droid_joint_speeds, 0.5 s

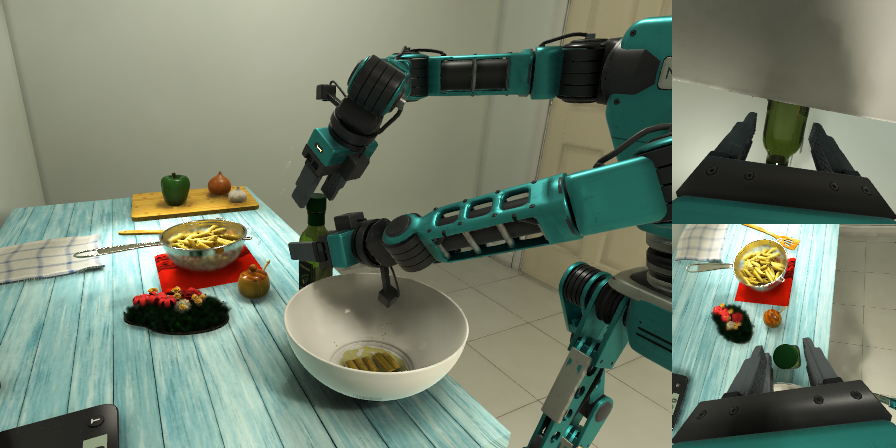R joints 85 47 -88 99 -123 108 119, 503 -328 224, 17 -55 -82, -95 -31 1, 52. L joints 73 -24 -120 36 -141 -14 -125, 503 -325 135, 26 -91 -32, 96 27 -1, 73. Torso joints 212. Camera 772 294 418, -42 -84 -34, -90 44 2

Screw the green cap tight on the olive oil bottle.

[0.57, 0.08, -0.28, 0.26, 0.44, 0.13, 0.14, 0.45, 0.02, 0.37, 0.33, 0.59, -0.02, 0.27, -0.31, 0.22, -0.001]
